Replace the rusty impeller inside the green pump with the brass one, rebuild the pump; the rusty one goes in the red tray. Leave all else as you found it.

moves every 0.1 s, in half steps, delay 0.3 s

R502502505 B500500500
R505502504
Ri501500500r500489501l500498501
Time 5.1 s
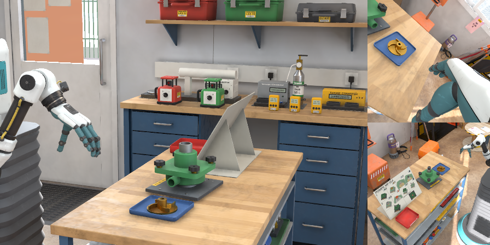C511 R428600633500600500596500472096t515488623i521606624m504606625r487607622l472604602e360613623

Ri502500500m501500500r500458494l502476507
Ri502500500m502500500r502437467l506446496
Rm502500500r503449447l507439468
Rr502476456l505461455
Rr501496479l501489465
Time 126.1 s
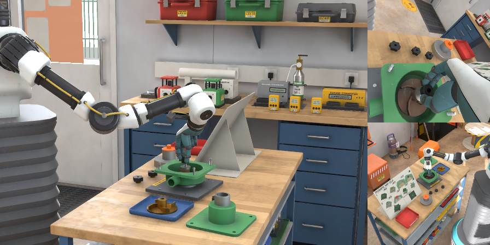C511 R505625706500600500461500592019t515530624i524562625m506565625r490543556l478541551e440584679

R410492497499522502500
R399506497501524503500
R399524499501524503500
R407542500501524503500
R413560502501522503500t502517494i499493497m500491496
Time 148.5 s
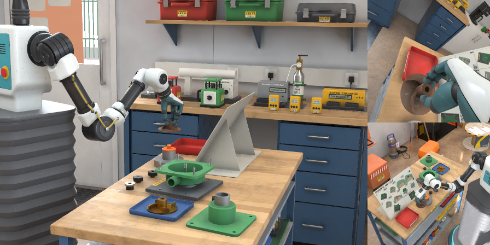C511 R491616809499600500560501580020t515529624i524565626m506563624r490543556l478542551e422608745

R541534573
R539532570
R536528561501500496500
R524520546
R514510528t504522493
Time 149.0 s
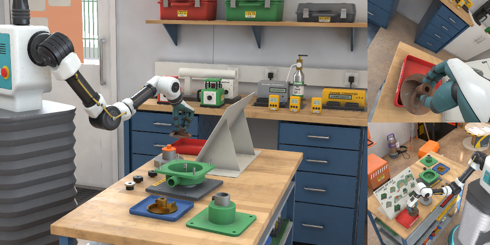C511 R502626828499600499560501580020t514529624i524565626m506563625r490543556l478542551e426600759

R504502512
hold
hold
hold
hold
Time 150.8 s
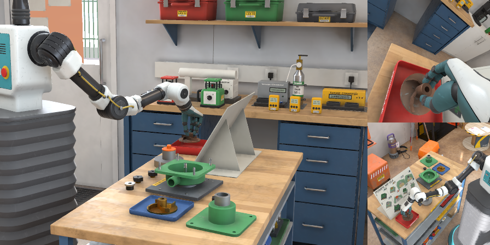C511 R512634836500600500560500580020t515529624i524565626m506563624r490543556l478542551e433591766

R492520497t502517495i498489496m500495498
R494508498t501506499i499496499m500498499
Rt500499500i500501500m500501500
Rt500497500i500503500m500503500
R493498496t500496500i500505500m500505500
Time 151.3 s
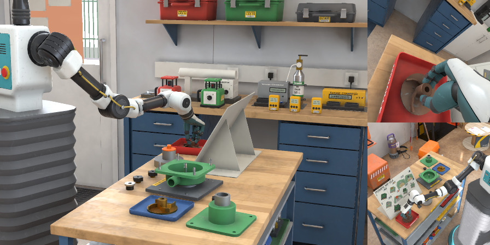C511 R513643836500600500560500580020t515529624i524565626m506563624r490543556l478542551e433590766

Rt500491499i499510499m500512500r500499502l500498504
Rt500493500i499508500m500509501r500498506l500499503
Ri500504500r500499504l501498506
Rm501501500r500499503l501500503
Rr500500502l500500503
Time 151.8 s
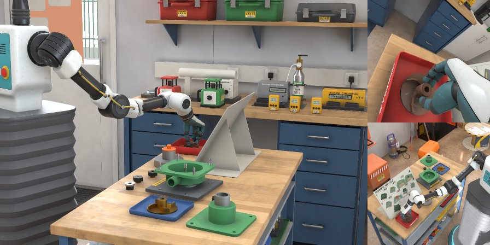C511 R513643836500600500560500580032t515523624i524571625m506570625r490543556l478541552e434590766

Rl500500502
Rr500500502
Rr500500502
Rr500500502l501500501
Rr500500502
hold
R492482497r500499501l500499501
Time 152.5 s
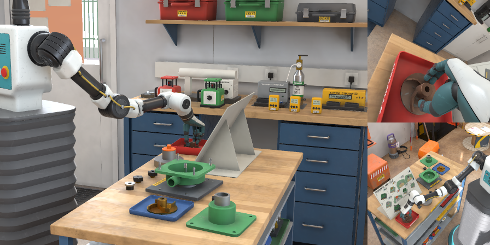C511 R513643836500600500560500580042t515518625i524575625m507575625r490541564l478540558e434590766

R492460497r500499501
R487440487
R476434471
R463434454
R449440440
R438446426
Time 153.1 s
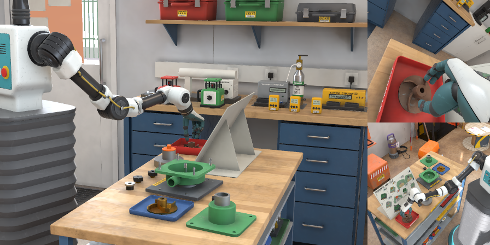C511 R512635834500600500560500580042t515518625i524575625m507575625r490540566l479539560e433591766

R432450420
R431450417
R431452417
R434454421
R448462436
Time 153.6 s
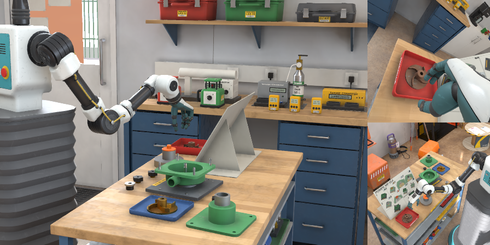C511 R499621818501600500560499580042t515518625i524575625m507575625r490540566l479539560e426603753

R462474455
R479486476
hold
hold
hold
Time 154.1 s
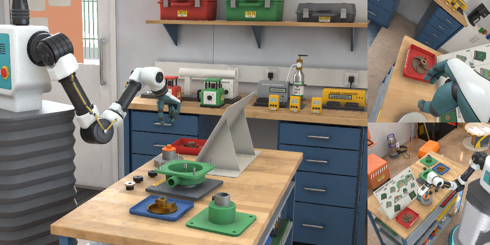C511 R486612802501600500560499580042t515518625i524575625m507575625r490540566l479539560e421609739

hold
B499499496
B493494485
B486488468
B478482452
B473478439
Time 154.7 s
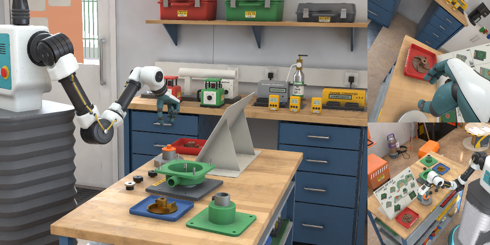C511 R486612801500600500561500580042t515518625i524575625m507575625r490540566l479539560e422610738

B470475433
B471473432
B474476440
B480482454
B487490470
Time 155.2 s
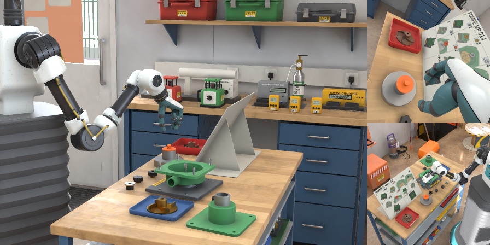C511 R490611759500600501573499568042t515518625i524575625m507575625r490540566l479539560e416609713

R506504515
hold
hold
hold
hold
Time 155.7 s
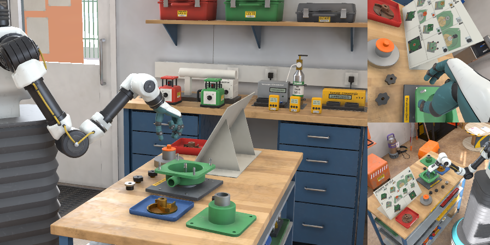C511 R490611729500600500583500556042t515518625i524575625m507575625r490540566l479539560e410609698

hold
hold
hold
hold
hold
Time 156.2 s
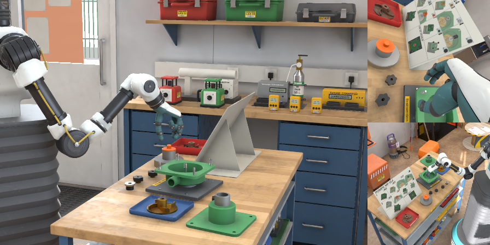C511 R490611730500600500582500557042t515518625i524575625m507575625r490540566l479539560e410609697

R500502500500498500500
R500506481500492500500
R500514458500484500500
R500522432500474500500
R497528415500468500500
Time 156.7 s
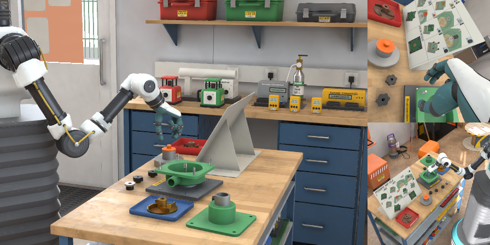C511 R490611730500600500582500557042t515518625i524575625m507575625r490540566l479539560e410609697

R497530408500466500500
R497530410500466500500
R497528410500464500500
R497530408499464502500
R499530404501462503500
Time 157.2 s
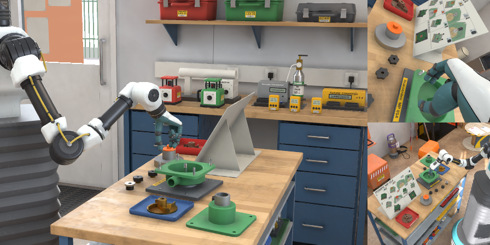C511 R489617712501600499568500574042t515518625i524575625m507575625r490540566l479539560e412603660

R501532399502462501500
R501532392500462500500
R501532391500462500500
R502530395500462500500
R501528399500462500500
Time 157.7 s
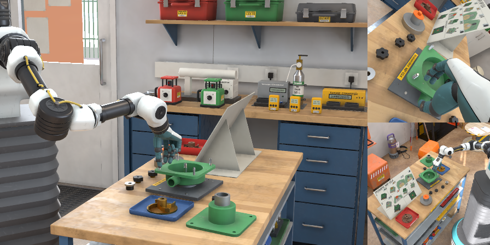C511 R488624686500600500540500592042t515518625i524575625m507575625r490540566l479539560e414568623

R496526412499464502500
R495518433499472502500
R495514458499482502500
R498506482
hold
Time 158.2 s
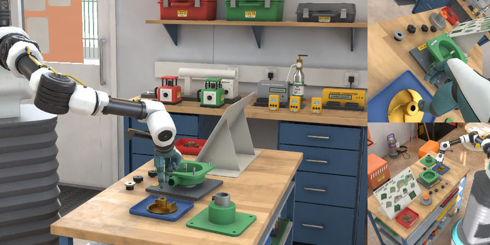C511 R488632659501600500509500600042t515518625i524575625m507575625r490540566l479539560e416555619

hold
R499516504
R499536502
R499546502500500500500
R501540503
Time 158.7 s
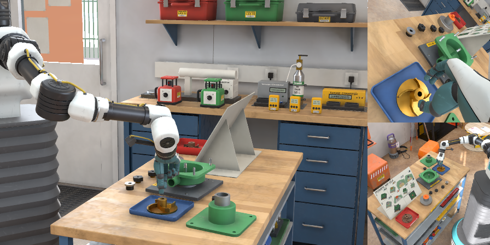C511 R487634653500600500501500600042t515518625i524575625m507575625r490540566l479539560e416559620

R501522504
hold
hold
Rt500507500i500494500m500495501
R499498502t500513500i500488500m500489501
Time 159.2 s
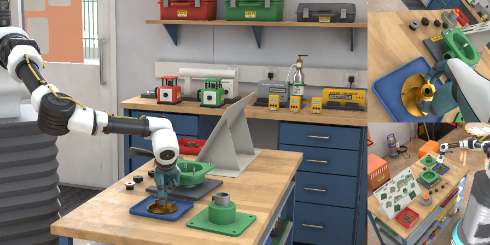C511 R488643653500600500501500600042t515518625i524575625m507575625r490540566l479539560e415569624

R499500502m500488500
Rt501508498i499496499m500496498r500500499l500500499
Rt502516495i498495498m499495497r500500498l501501498
Rt503527490i498490496m499490495r500500497l501500497
Rt503528490i498487496m499488495r500500497l501500497
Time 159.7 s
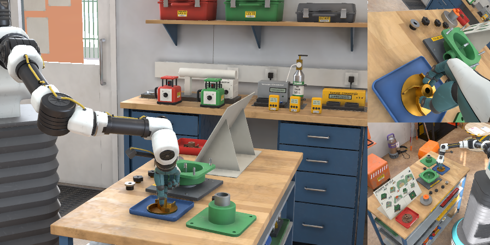C511 R488643652500600500501500600024t515527625i524565626m507566626r490540566l479539560e415569624

Rt503528489i498485495m500485494r500500497l500500497
Rt502523491i498487496m500487495r500500497
Rt501520493i499489497m500489496r500500497l500501498
Rt501519494i499490498m499490497r500500497l501501498
Ri499490497l500501498
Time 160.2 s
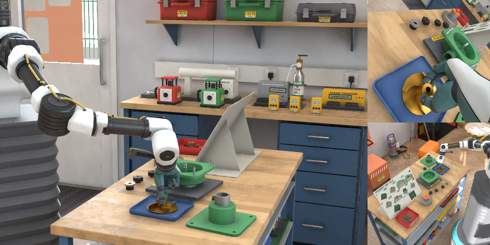C511 R488643652500600500501500600020t515530624i524565625m506566625r490540562l479539556e415569625

Rr500501498l500501498
hold
hold
Ri498492497m500490496r499501499l500501499
hold
R502498505
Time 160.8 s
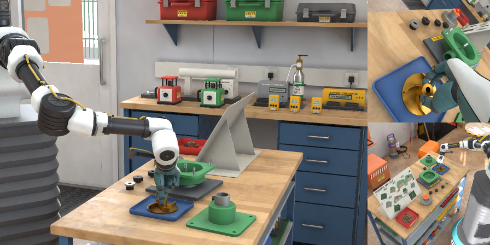C511 R488643652500600500501500600020t515529624i524563625m506566625r490541558l479541552e415569625

Rr500501499l500500499
hold
hold
R499480504
R499460508500502500500
R508438526498510499500t501521493i498490497m500489496r500501500
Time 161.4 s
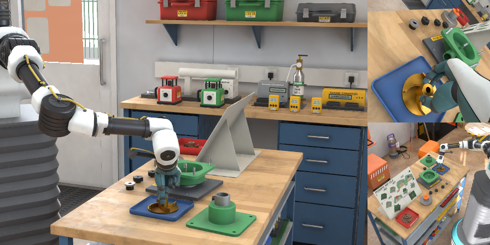C511 R488643653500600500501500600021t515529624i524564625m506566625r490542556l478542551e416570625

R516426548498522499500t501524491i498489496m500488495
R522428567500532500500t502527489i498488496m500486494
R524440574500536500500t502528489i498487496
R526450579500538500500
R526454579500538500500m499485494
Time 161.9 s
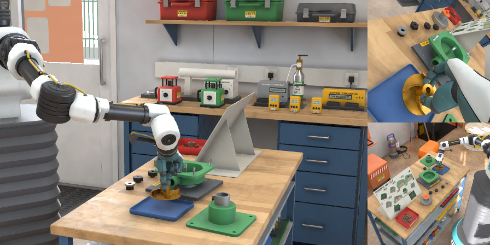C511 R490631658500600499511501599020t514529624i524564625m506566625r490543556l478542551e416560621

R527456581502540501500
R527458581500538500500
R529466584500538500500
R529474582500538500500
R529486582500540500500
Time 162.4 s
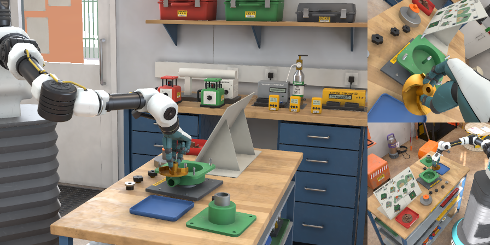C511 R496619677500600500543500590020t514530624i524563625m506566625r490543556l478542551e417559621

R528492579499538497500
R526498579499538497500
R524500572498534499500
R521500556500526500500
R514500539498518499500
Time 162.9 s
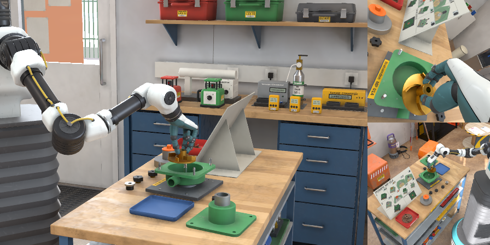C511 R503615696500600500571500571020t514530624i524563625m506566625r490543556l478542551e419588643

R508500520498510499500
hold
hold
hold
hold
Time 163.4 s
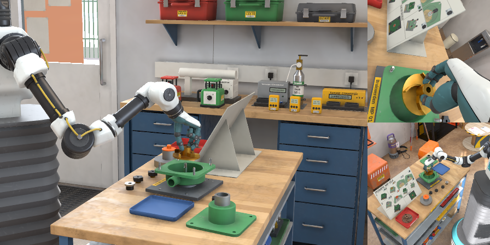C511 R506615706499600500582501557020t514530624i524563625m506566625r490543556l478542551e421600666

hold
hold
R502498507
R502500507
hold
hold
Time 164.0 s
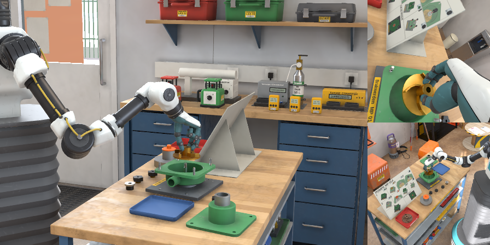C511 R506615706500600500582500557020t514530624i524563625m506566625r490543556l478542551e421600666

hold
R499510504
R495524502
R495530502
R499528504
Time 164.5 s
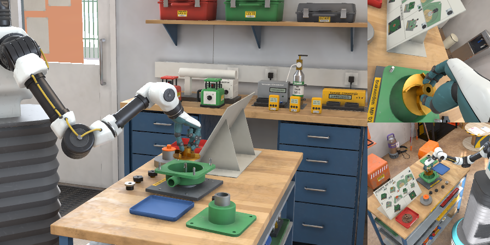C511 R507615706500600500582500557020t514530624i524563625m506566625r490543556l478542551e421600666

R501530504
R501538504
R501546504
R501548504
R501542504
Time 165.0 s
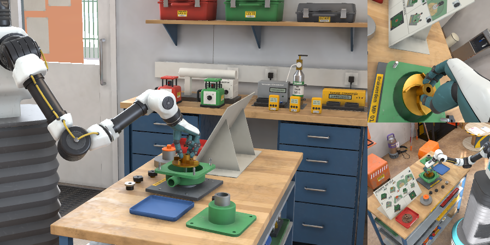C511 R506623706500600500582500557020t514530624i524563625m506566625r490543556l478542551e418602666

R501530504
R502514505
hold
Rt502527490
hold
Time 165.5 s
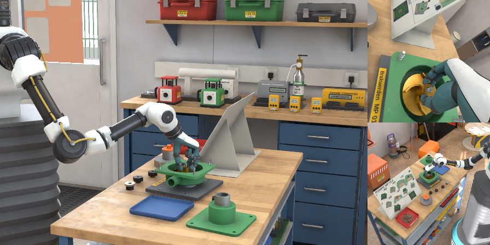C511 R505634706499600500582501557020t514530624i524563625m506566625r490543556l478542551e414605668

Rt502526490i498489496m500486494
R501502504t501513496i499494498m500493497
Rt500501500i501500500m499500500
R501500504t500498500i500502500m500502500
Rt500497500i500504500m500504500
Rt500491500i500510500m501510500r500499502l500499501
Rt501490500i500510500m500508500r500498504l501497503
Rt501494500m500504500r500499503l501498505
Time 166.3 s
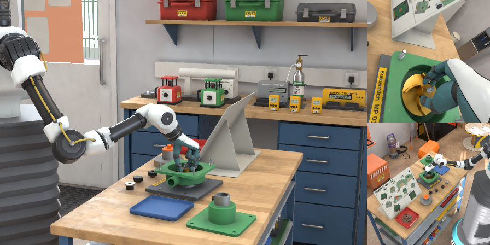C511 R506634706500600500582500557023t514527624i524564625m505567625r490543556l478542551e414605668

Rr500499506
Rl500500502
Rr500499505l500501503
R501490503r500500502
R501470503r500500502l500500503
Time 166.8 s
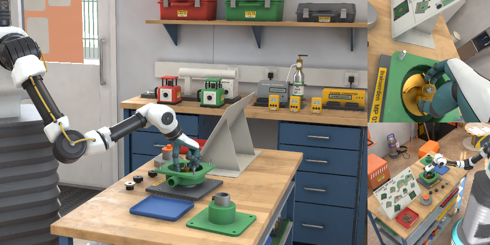C511 R506634706500600500582500557042t515518624i524575625m506575625r490541561l479539555e414605668

R490450503500494500500t500497500i500503500m500503500
R470444502500482500500
R449450502500470500500
R441466501500464500500
R436480501500462500500
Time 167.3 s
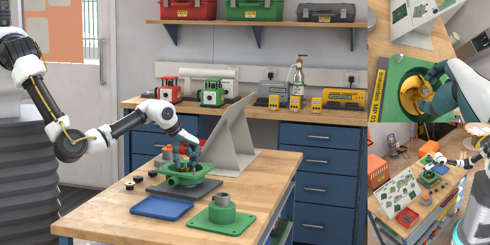C511 R505629706500600500582500558042t515518624i524576625m506576625r490540566l478539559e415603666

R435488503500460500500
R435502503501460503500
R437520504501462503500
R437536504501462503500
R435544503499462502500
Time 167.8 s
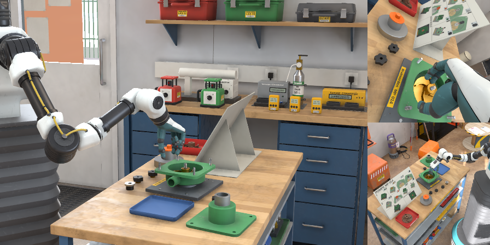C511 R490620705501600500561499579047t515516624i524578625m506578625r490540566l478539559e412596647

R435546503500460500500
R437546504500462500500
R440546503499462502500
R440546503499464502500
R450538504500470500500
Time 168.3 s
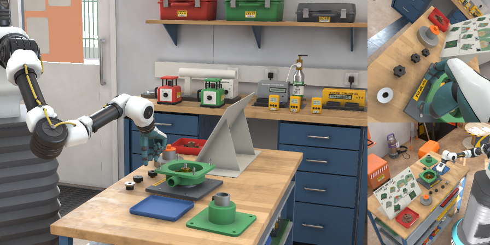C511 R473628704501600500531500595047t514516624i524578625m506578625r490540566l478539559e406589633

R463528504500478500500
R479516506501486503500
hold
hold
hold
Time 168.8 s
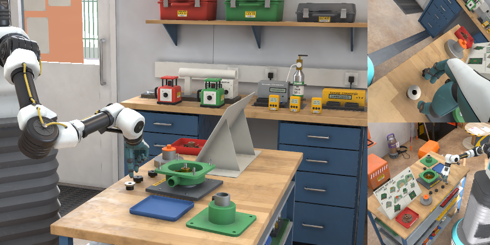C511 R460637702501600500504500600047t515516624i524578625m506578625r490540566l478539559e401588629

R501504509
hold
hold
R498520506498500499500
R496538505
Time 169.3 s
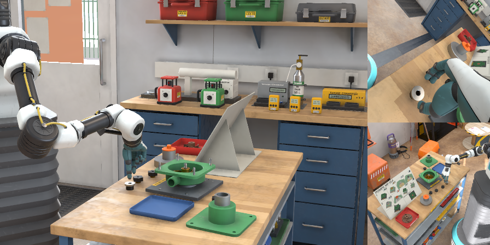C511 R458638702500600501501499600047t515516624i524578625m506578625r490540566l478539559e400587629

R496546505
R500538506498498499500
R502524507
hold
hold
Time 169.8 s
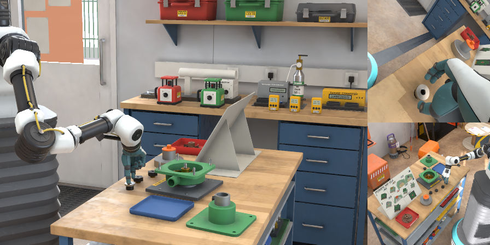C511 R457643702500600500502500600047t515516624i524578625m506578625r490540566l478539559e397592633

Rt500507500i500495500m500494500
Rt501503500i500500501m500499500
Rt501508499i500497500m500497499r500500499l501500499
Rt500504500i500496500m500495500r500499500l501500501
Ri500495500m500496500r500500501
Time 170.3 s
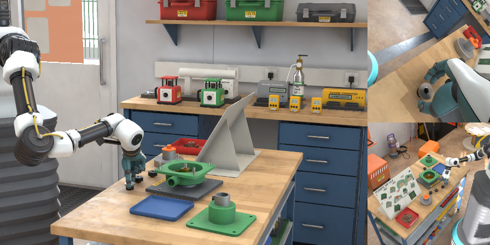C511 R458646702501600500501500600042t515519624i524576625m506575625r490540566l478539559e396595635

Rt500502500i500496500m500496500r500500501l500500501
Rt500503500i500496500m500495500
Rt500503500i500495500
Rt500501500i500499500m501500500
R501502504t501508498i499498499m500498498r500500498l500500498
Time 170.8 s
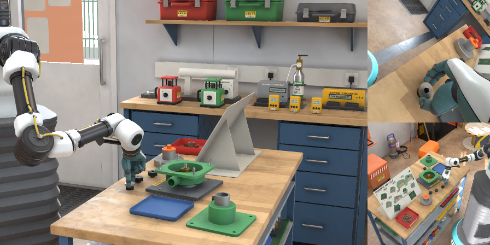C511 R458646702501600500501500600032t515523624i524571625m506571625r490540566l479539560e396595635

Rt501515497i499496499m500495498r500500497
Rt501516496i499493499m500493498l501500497
Rt500510498i500494499m500494499r500500497
Rm500493498r500500497l501501497
Rr500500497
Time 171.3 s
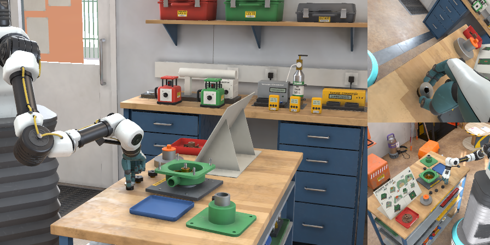C511 R458646702501600500501500600028t516526624i523569625m506570625r490540564l479539558e396595635

Rr500500497l500500498
Rm500494498r500500497l500500498
hold
Rr500501497l500501498
hold
R502492507
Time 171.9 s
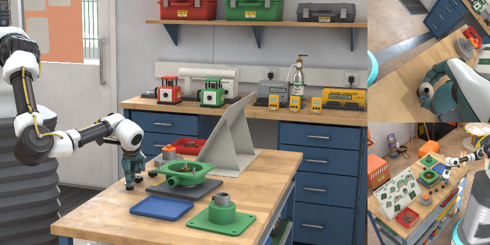C511 R458646702501600500501500600028t516526624i524568625m506569625r491540559l479540554e396595635

R502476507r499501499l500501499
R514456509500508500500
R532440511499518502500
R552434514500528500500r500502499
R563440513500534500500
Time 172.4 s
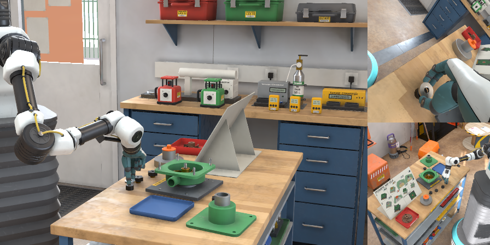C511 R458643702501600500501500600028t516526624i524568625m506569625r490541557l478541552e397593633

R568448512500536500500
R569450513500538500500t500512497m500493498
R569456513500538500500t500510498m500494498
R568464512500538500500
R568474511498538499500
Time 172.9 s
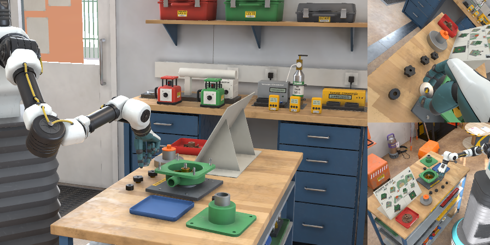C511 R471627703500600500528500596028t516526624i524568625m506569625r490543556l478542551e405587631

R568486511498538499500t500511497i499495499
R568498511498538499500t501513497i499494499m500493498
R566504510498538499500t501515496m500492497
R567506508498538499500t501515496i499493498
R565506507498536499500t501517496i499492498m499490497
